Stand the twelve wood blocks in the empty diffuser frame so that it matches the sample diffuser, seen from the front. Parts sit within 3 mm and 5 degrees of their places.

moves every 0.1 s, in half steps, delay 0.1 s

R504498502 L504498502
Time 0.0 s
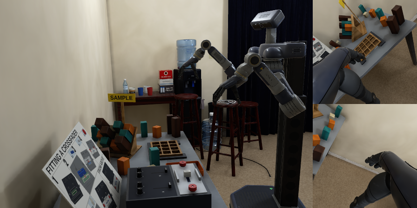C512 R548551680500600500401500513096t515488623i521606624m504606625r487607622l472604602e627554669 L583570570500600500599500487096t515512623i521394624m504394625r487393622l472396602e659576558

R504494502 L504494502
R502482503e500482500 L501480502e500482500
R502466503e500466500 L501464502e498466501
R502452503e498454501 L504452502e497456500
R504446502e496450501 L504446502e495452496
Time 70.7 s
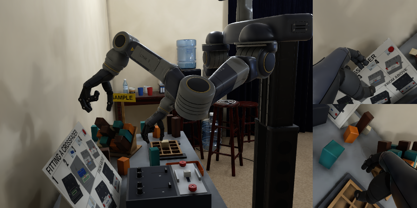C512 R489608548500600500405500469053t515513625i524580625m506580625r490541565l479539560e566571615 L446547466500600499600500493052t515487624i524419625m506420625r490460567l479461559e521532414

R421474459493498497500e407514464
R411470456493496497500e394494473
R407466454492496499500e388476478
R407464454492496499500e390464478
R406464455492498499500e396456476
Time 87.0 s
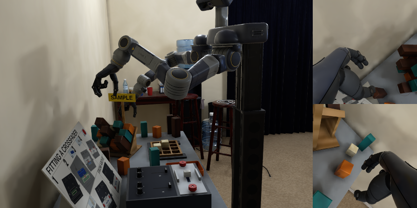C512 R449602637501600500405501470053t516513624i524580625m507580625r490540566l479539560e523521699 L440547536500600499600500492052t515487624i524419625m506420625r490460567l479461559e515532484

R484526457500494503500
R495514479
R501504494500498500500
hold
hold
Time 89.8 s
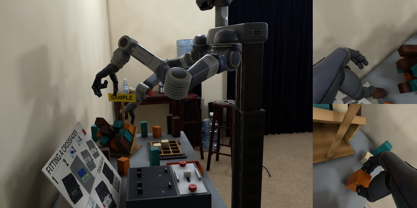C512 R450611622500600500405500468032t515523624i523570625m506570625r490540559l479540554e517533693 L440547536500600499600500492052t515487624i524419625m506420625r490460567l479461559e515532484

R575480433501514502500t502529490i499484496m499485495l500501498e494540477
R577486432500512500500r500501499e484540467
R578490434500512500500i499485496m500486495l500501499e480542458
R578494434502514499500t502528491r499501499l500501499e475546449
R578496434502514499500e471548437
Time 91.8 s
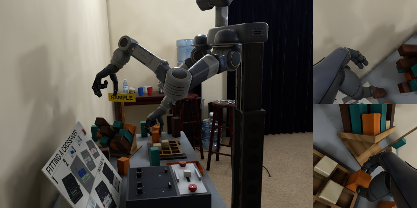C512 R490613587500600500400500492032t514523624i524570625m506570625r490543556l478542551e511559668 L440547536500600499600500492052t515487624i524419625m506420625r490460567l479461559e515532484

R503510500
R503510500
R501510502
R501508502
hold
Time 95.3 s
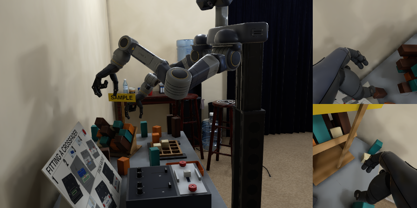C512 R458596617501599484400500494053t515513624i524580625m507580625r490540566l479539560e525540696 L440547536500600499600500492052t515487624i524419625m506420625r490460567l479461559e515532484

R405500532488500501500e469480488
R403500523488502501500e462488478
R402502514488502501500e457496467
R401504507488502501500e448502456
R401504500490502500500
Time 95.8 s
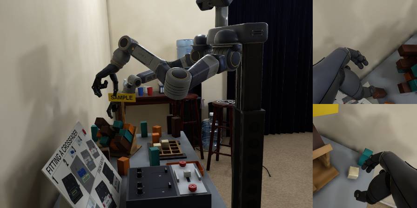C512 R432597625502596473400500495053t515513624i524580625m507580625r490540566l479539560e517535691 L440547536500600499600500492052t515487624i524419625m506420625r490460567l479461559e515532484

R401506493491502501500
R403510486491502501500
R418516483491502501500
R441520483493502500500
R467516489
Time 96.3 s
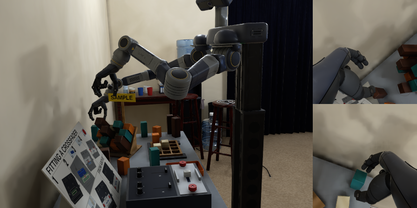C512 R405599623501593464400500497053t515513624i524580625m507580625r490540566l479539560e502539673 L440547536500600499600500492052t515487624i524419625m506420625r490460567l479461559e515532484

R493508493498500501500
hold
hold
R504500499
hold
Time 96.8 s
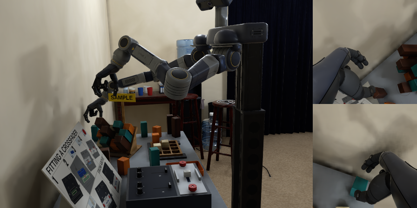C512 R400601622501593462400500497053t515513624i524580625m507580625r490540566l479539560e500541667 L440547536500600499600500492052t515487624i524419625m506420625r490460567l479461559e515532484

R503504498
R504522499
R504538499t500505500i500495500m500495500e495512476
R504542499t500512500i500488500m500488500
R504534499t500512500i500488500m500488500
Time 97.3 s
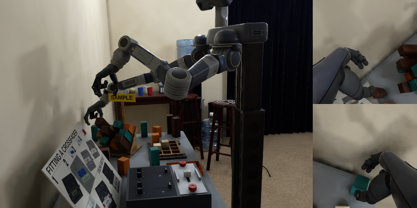C512 R400606622501593462400500497050t515514624i524579625m507579625r490540566l479539560e500543665 L440547536500600499600500492052t515487624i524419625m506420625r490460567l479461559e515532484

R504520499t500507500i500496500m500496500
Rt501509498i499497499m499497499r500500499l500500499
Rt502523493i499491497m499491496r500500497l500500497
Rt503534488i498484495m499485494l501500497
Rt503532489r500500497
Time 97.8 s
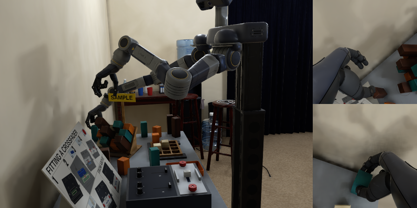C512 R400611621501593462400500497033t516523624i524571625m506571625r490540565l479539558e500545663 L440547536500600499600500492052t515487624i524419625m506420625r490460567l479461559e516532484

R504490499t503533488i498481495m499482494r500500497l501501498
R507462503l501500498
R516430508r500500497l500500498
R536414519t502533488i498482495m500483494l500500498
R556414526500498500500t502532489i498483495m500484494r500501497l500500498e530458579
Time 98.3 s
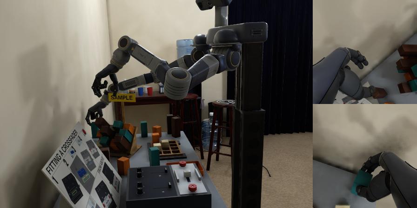C512 R401604622501593462400500497032t516523624i523570625m505570625r490540561l479539555e501542668 L440548536500600499600500492052t515487624i524419625m506420625r490460567l479461559e516532484

R573426533t502531489m500485494l500501498
R586440537t502529490i499484496r500501498
R595454535i499485496m500486495l500501499e566482574
R601466533500498497500t502528491r499501499l500501499e572486566
R604476528i498486496e577492558
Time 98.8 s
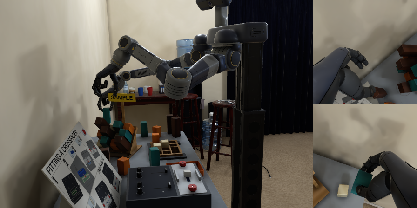C512 R421586631500593463400499497032t515523624i524570625m506570625r490541557l479540552e515533691 L440547536500600499600500492052t515487624i524419625m506420625r490460567l479461559e516532484

R607480521499498498500t502527491r500501499l500501499e581496550
R609486510m499487495r500501499e579498541
R610488499499496498500t502527492e575498532
R610490485e570500526
R605490468e559502517
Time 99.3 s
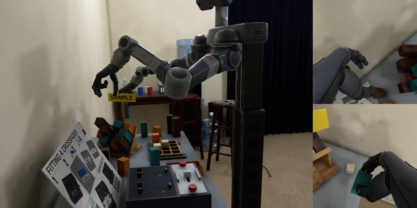C512 R449581636501593463400500495032t515523624i523570625m506570625r490542556l478542551e538532705 L440547536500600499600500492052t515487624i524419625m506420625r490460567l479461559e515532484

R598490451t502528491m500486495r500501500e544510510
R590490437e524518502
R579490425500498500500e494520492
R569490415
R559490408t503529491m499486495
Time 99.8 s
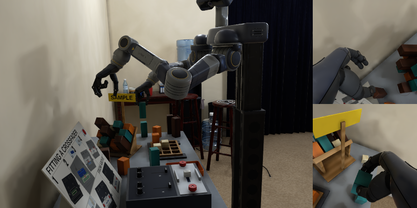C512 R474579622501593463400499495032t515523624i523570625m507570625r490543556l478542551e548535707 L440547536500600499600500492052t515487624i524419625m506420625r490460567l479461559e515532484

R550490402500498497500
R542490398
R537494397500498500500e391532428
R531504396e396532415
R526520400500498500500e412536406
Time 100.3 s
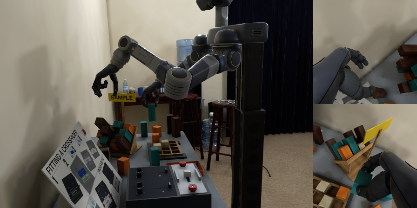C512 R487577596503593463400500493032t515523624i523570625m507570625r490543556l478542551e526546693 L440548536500600499600500492052t515487624i524419625m506420625r490460567l479461559e515532484

R519548414e446540418
R515572435500498500500e481542442
R509590464e511538475
R506596488e528532497
R503580500e527522507
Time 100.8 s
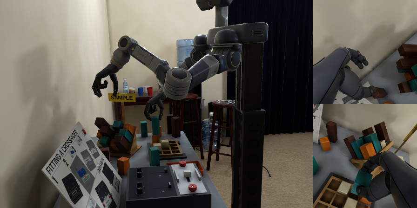C512 R491592576503593463400500492032t515523624i523570625m507570625r490543556l478542551e515556675 L440547535500600499600500492052t515487624i524419625m506420625r490460567l479461559e515532484

R502556503e519514506
R501528502
hold
hold
hold
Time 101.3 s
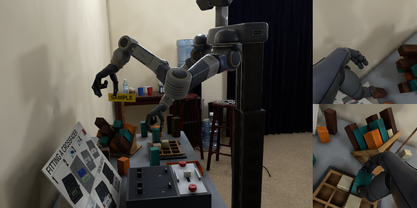C512 R492605576503593463400500492032t515523624i523570625m507570625r490543556l478542551e519560676 L440548536500600499600500492052t515487624i524419625m506420625r490460567l479461559e515532484

R502498503
hold
R501502502
R503506500
R503510500
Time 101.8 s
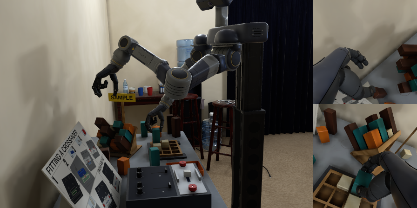C512 R491605576503593463400500492032t515523624i523570625m507570625r490543556l478542551e519560676 L440547536500600499600500492052t515487624i524419625m506420625r490460567l479461559e515532484

R503510500
R501510502
R501510502
R503510500
R503510500
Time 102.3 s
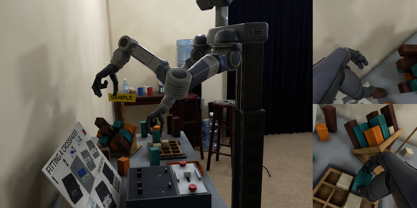C512 R491608576503593463400500492032t515523624i523570625m507570625r490543556l478542551e520561676 L440547536500600499600500492052t515487624i524419625m506420625r490460567l479461559e515532484

R503506500
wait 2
R501500502t502519495i499491498m499491497
Rt500505499i500498499m500498499
Rt500499500i500501500m500501500
R503498500t500498500i500502500m500502500
Rt500497500i500503500m500503500
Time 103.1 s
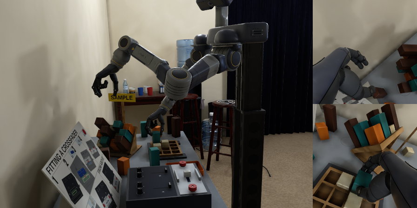C512 R492610576503593463400500492035t515521624i524571625m507571625r490543556l478542551e521562676 L440547536500600499600500492052t515487624i524419625m506420625r490460567l479461559e515532484

Rt500495500i500505500m500505500r500499501l500500501
Rt500492500i500508500m500508500r500498503l500498504
Rt500495500i500506500m500506500r500497504l500499503
Rr500499506l501498505
Rr500499505l501500503
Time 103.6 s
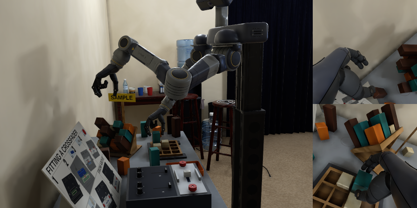C512 R492609576503593463400500492051t515513624i524579625m507580625r490541559l478540554e521562676 L440547536500600499600500492052t515487624i524419625m506420625r490460567l479461559e515532484

Rr500499503l500500503
Rr500500502l500500502
Rr500500502
R501498502
R500490503l501500501
R499466508r500500501
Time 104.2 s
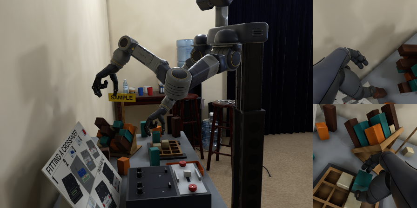C512 R492609576503593463400500492052t515513624i524580625m507580625r490540565l478540558e521561676 L440547536500600499600500492052t515487624i524419625m506420625r490460567l479461559e515532484

R494444522501498502500e485466521
R481442548503496500500l500499501e491444546
R470452571504494499500e505430565
R461470583506492501500e520424572
R453488586506492501500e526422567
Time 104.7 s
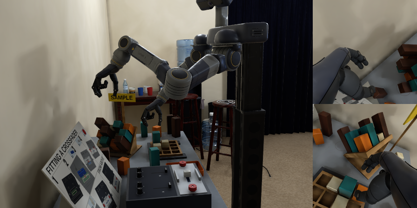C512 R487598586504593465401500490052t515513624i524580625m507580625r490540566l479539560e520551685 L440548535500600499600500492052t515487624i524419625m506420625r490460567l479461559e515532484

R444502583506492501500e524426554
R436510576506492501500e514430539
R430516568506492501500e499434523
R424518562506492501500
R417520553504492502500
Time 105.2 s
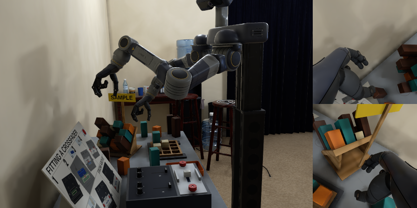C512 R471598607506595470402500482052t515513624i524580625m507580625r490540566l479539560e524531698 L440547536500600499600500492052t515487624i524419625m506420625r490460567l479461559e515532484

R413522543504492502500
R410522533506492501500e436442460
R408522522506492501500
R405520515505492504500
R403522506505494504500
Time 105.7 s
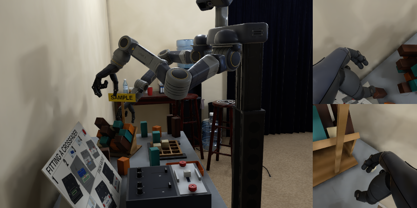C512 R447605618508597475404501474052t515513624i524580625m507580625r490540566l479539560e511516691 L440548536500600499600500492052t515487624i524419625m506420625r490460567l479461559e515532484

R404526500505494504500
R415530495504492502500
R436532494504494502500
R461528494e482544458
R484514495
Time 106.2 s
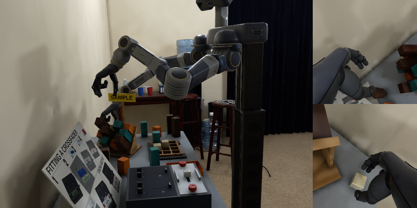C512 R422612618507598480406500467052t515513624i524580625m507580625r490540566l479539560e502529678 L440547536500600499600500492052t515487624i524419625m506420625r490460567l479461559e515532484

hold
hold
R506500501
R504500499500498500500
hold
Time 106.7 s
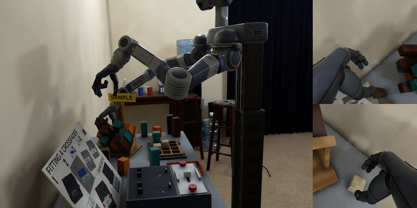C512 R419614618506598480406500467052t515513624i524580625m507580625r490540566l479539560e501531675 L440547536500600499600500492052t515487624i524419625m506420625r490460567l479461559e515532484

R503512500
R503532500t500502500i500499500m500498500
R504542499t500510500i500490500m500490500
R504540499t500512500i500488500m500488500
R503526500t500511500i500488500m500489500
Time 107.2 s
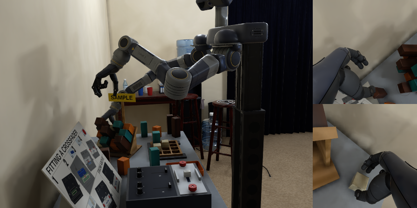C512 R420620618507598480406500466046t515516624i524577625m507577625r490540566l479539560e502537673 L440547536500600499600500492052t515487624i524419625m506420625r490460567l479461559e515532484

R503510500t501504499i500499500m500498499
Rt502517495i499494498m499494497r500500498l500501498
Rt503531490i498488496m499488494r500500497l501500497
Rt503533489i498485496m499485494r500500497l501500497
Rt503533488i498482495m499482494r500500497l501500497
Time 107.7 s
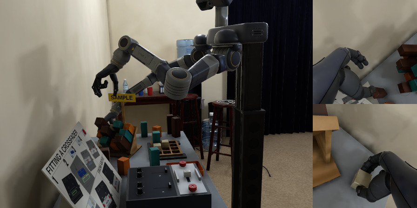C512 R420624618507598480406500466033t515523624i524571625m506571625r490540564l479539558e502540672 L440547536500600499600500492052t515487624i524419625m506420625r490460567l479461559e515532484

R504474499r500500497e494476505
R508442501500498500500m500483494r500500497l500500498
R522416506500494500500r500500497l500500498
R541408512500490500500
R560414518500484500500t502531489i498483496r500501497l500501498e533442560
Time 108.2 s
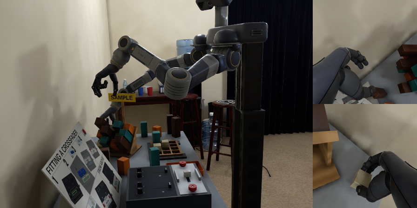C512 R422614618507598480407500465032t515524624i523570625m506570625r491540560l479539554e502531677 L440548536500600499600500492052t515487624i524419625m506420625r490460567l479461559e515532484

R580428521500478500500e545454562
R594446521500474497500t502530490i498484496m499484494e557470562
R600462519500472497500t502529490m499485494r499501499l500501499e560488555
R605476515499472498500t502528491i499485496m499485495e565496552
R609486510499470498500r500501499l500501499e564506545
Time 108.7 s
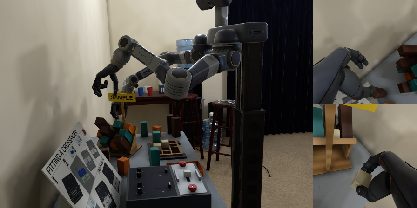C512 R443597624511598483415500447032t515523624i523570625m506570625r490541557l479540552e515519694 L440547536500600499600500492052t515487624i524419625m506420625r490460567l479461559e516532484

R610494502500470500500m500486495r500502499e561510537
R610498492500470500500e553506528
R610502482499470498500t502527492i498486496e546504523
R607502474499470498500e536504516
R602502461499470498500e517500507
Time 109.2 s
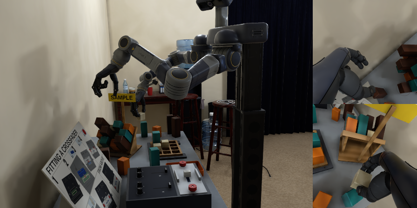C512 R472595624515598486433500426032t514523624i524570625m507570625r490543556l478541551e532519704 L440547536500600499600500492052t515487624i524419625m506420625r490460567l479461559e515532484

R597502447500470500500
R589502436500470500500t503527491
R582502426500470497500
R572502416500472497500t504529491e431496466
R562502408500472500500
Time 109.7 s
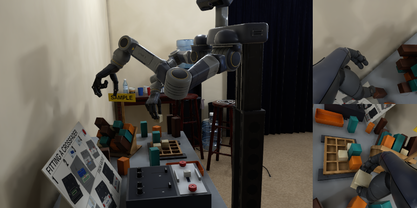C512 R497596610519598491456500410032t514523624i523570625m507570625r490543556l478541551e530519704 L440547536500600499600500492052t515487624i524419625m506420625r490460567l479461559e515532484

R553502402500470500500t504530490i498485496m499485494
R545504398500472500500e408528421
R537508397498472501500e413530410
R533514395498472501500t503530490i499485496e420532400 L503498500
R527522397500472500500e431538392
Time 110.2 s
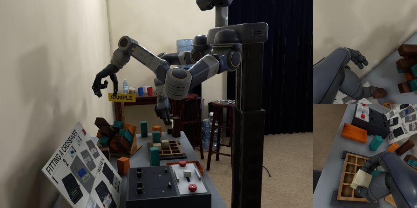C512 R510598584520598497481500402032t515523624i523570625m506570625r490543556l478541551e506523685 L440548536500600499600500492052t515487624i524419625m506420625r490460567l479461559e515532484

R522532400500474500500e446542391
R517548411497476500500e464548400
R512564425498480501500
R506566451498486501500
R502558476
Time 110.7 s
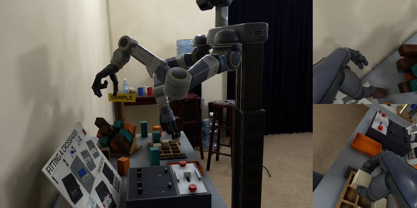C512 R516609558521598502505501400032t515523624i524570625m506570625r490543556l478541551e493534656 L440548535500600499600500492052t515487624i524419625m506420625r490460567l479461559e515532484

R501536494
R503514500498500501500
hold
R501498502
hold
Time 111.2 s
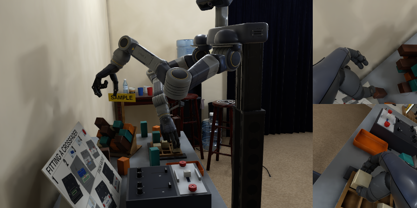C512 R516618555521598502508500400032t515523624i524570625m506570625r490543556l478541551e494541652 L440547536500600499600500492052t515487624i524419625m506420625r490460567l479461559e515532484

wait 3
R502502503500502500500
R501506502
R501510502
R503510500e499502496
R504510502
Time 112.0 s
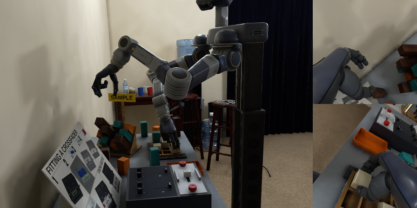C512 R516619555521598501507500400032t515523624i524570625m506570625r490543556l478541551e495542652 L440548536500600499600500492052t515487624i524419625m506420625r490460567l479461559e515532484

R501512502
R501512502
R503510500
hold
hold
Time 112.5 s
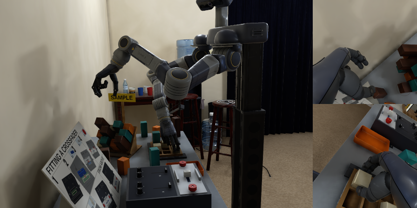C512 R516622555521598502507500400032t515523624i524570625m506570625r490543556l478541551e495543652 L440547536500600499600500492052t515487624i524419625m506420625r490460567l479461559e515532484

R501500502
hold
Rt502526492i498487496m500488496
Rt501511498i499495499m500495499
Rt500499500i500501500m500501500
R501498502t500498500i500502500m500502500
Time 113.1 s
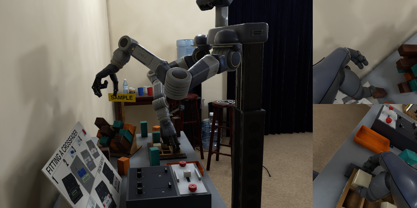C512 R516622555521598501507500400034t514522624i523570625m507571625r490543556l478541551e495543652 L440547536500600499600500492052t515487624i524419625m506420625r490460567l479461559e515532484

Rt500497500i500503500m500503500
Rt500497500i500504500m500503500
Rt500492500i500508500m500508500r500500503l500500502
Rt500494500i500506500m500506500r500499504l500499503
Ri500504500m500504500r500498507l501498506
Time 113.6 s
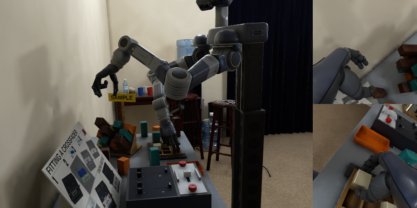C512 R516622555521598502507500400048t514515624i524578625m507578625r490543558l478541552e495543652 L440548536500600499600500492052t515487624i524419625m506420625r490460567l479461559e515532484

Rt501499500
Rr500501503l500500503
Rr500500502l500500502
R504498502r500500502
hold
R503496500r500499501l500500501
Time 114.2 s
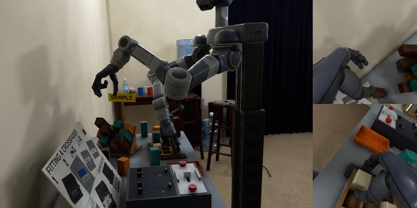C512 R516622555521598502507500400052t515513624i524580625m507580625r490541565l479540558e495543652 L440548536500600499600500492052t515487624i524419625m506420625r490460567l479461559e515532484

R503472500r500499501
R503444500
R501432502e487458509
R501436502e487458507
R503460500
